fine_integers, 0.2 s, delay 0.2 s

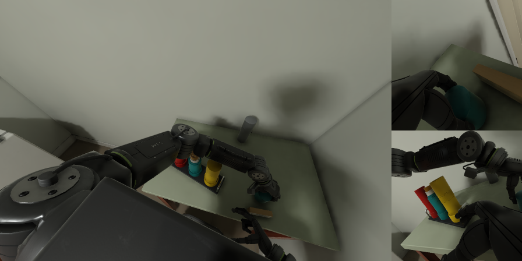R 198 -88 102, -17 92 -34, 98 18 0, 77, tips 13 -6 105, 20 84 105, 5 84 105, -8 34 55, -18 32 50. L 368 -200 39, 0 0 -100, 5 100 0, 53, tips 13 -5 105, 20 -70 105, 5 -70 105, -8 -33 49, -18 -33 44. Base. Head 23 52. Camera 121 28 676, 57 24 -78, 39 -92 0
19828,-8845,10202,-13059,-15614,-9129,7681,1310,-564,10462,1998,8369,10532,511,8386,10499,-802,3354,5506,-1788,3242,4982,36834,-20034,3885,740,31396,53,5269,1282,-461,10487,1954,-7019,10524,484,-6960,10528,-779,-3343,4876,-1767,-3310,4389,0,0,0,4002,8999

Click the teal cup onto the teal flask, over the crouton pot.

19819,-8837,10203,-13069,-15625,-9120,7684,1325,-615,10431,1995,8354,10535,511,8371,10499,-810,3413,5445,-1771,3243,4993,36803,-19419,11783,739,31396,50,3795,1283,-2261,10287,1882,-6057,10450,455,-6017,10349,-878,-3443,4806,-1762,-3412,4317,-3,-22,0,3999,8998
